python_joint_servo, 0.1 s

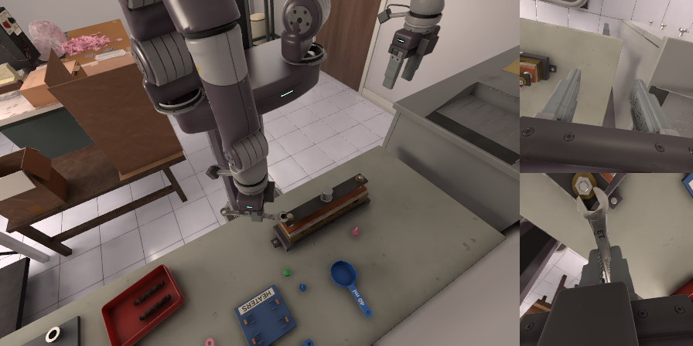R joints -10 20 45 106 0 10 -43, 347 -141 937, -1 0 -100, 79 -61 0, 13. L joints 37 -6 33 119 0 35 -37, 270 349 1092, -1 -1 -100, -1 100 -1, 60. Torso joints 814. Base. Camera 632 -238 1436, -60 25 -76, 48 87 -9
right.servo_j([-0.167, 0.347, 0.786, 1.844, -0.005, 0.169, -0.744])
right.gripper.move(0.013)
left.servo_j([0.651, -0.106, 0.573, 2.081, -0.003, 0.605, -0.642])
left.gripper.move(0.060)
torso.move(0.814)
base.move(0.000, 0.000, 0.000)

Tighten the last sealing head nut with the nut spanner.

right.servo_j([-0.184, 0.353, 0.781, 1.833, 0.017, 0.176, -0.756])
right.gripper.move(0.000)
left.servo_j([0.653, -0.104, 0.573, 2.080, -0.003, 0.605, -0.644])
